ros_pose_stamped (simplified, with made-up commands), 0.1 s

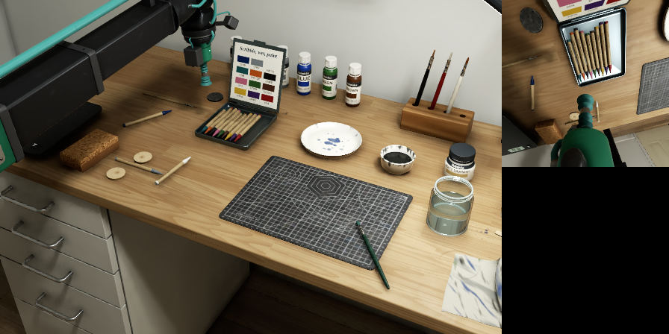R 868 -80 115, -6 -11 -99, 0 -99 11, 40. Camera -134 -759 775, 70 40 -59, 48 -88 -3
pose: {position: {x: 0.8675, y: -0.0797, z: 0.1146}, orientation: {x: 0.998, y: -0.001, z: -0.029, w: 0.053}}
gripper: {position: 0.0400}

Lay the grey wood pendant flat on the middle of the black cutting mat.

pose: {position: {x: 0.9047, y: -0.0424, z: 0.1036}, orientation: {x: 0.998, y: -0.001, z: -0.033, w: 0.056}}
